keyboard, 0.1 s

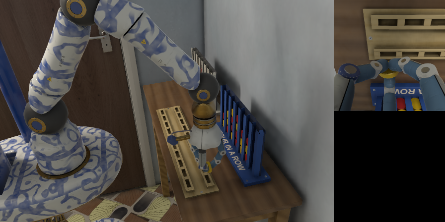R 59 596 617, 1 100 0, 32 0 95, 6, tips 0 -10 145, 8 2 144, -13 8 146. Base. Camera 1425, -5 54 84, 100 9 0

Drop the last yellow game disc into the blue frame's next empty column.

> d6 r22 w1 x6 index 0 1 0
